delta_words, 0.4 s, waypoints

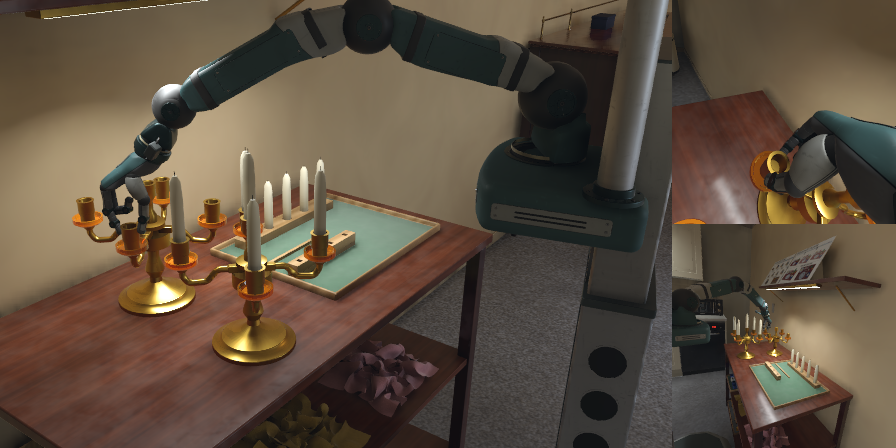R -365 529 1192, 10 98 -16, -97 13 21, 16, tips 15 23 125, 15 65 125, 6 44 72. Base. Camera 1503, 1 40 92, 100 -2 0

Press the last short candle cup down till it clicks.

R right 8 close 15t501515496i502486496m500500495 B500500500
